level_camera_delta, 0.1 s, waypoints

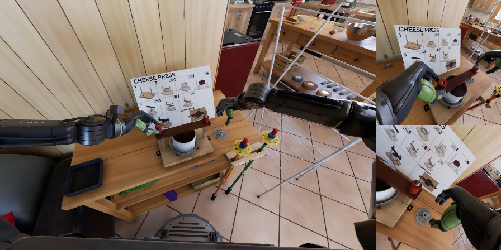R 167 450 436, 2 100 0, -34 0 94, 47, tips 15 16 124, 24 78 125, 7 78 126, -10 40 66, -21 39 60. L -123 415 347, 74 67 5, 8 -1 -100, 9, tips 17 -29 124, 16 -62 126, 7 -45 62, -10 -43 56, -22 -42 50. Base. Head 2 49. Camera 603, 0 75 66, 100 0 0

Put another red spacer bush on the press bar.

R500500500501501500501t500499500i500500500m500500500r500500500l500500500 L499506500499500500491t500485496i502515495m500501501r500501500l501501501 B500500500 E499500
